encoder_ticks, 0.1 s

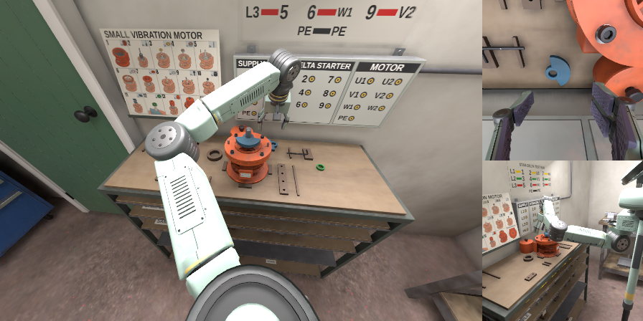R joints -43 101 71 90 95 96 131, 831 -25 150, 34 1 -94, -3 100 0, 80. Torso joints 621. Base. Head 9 43. Camera 238 13 495, 72 11 -68, 15 -99 0
1564,3195,2854,3070,3123,3146,3535,80,621,0,0,2048,2148,2540

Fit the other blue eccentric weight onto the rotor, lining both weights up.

1574,3156,2900,3078,3163,3100,3521,80,621,0,0,2048,2147,2540
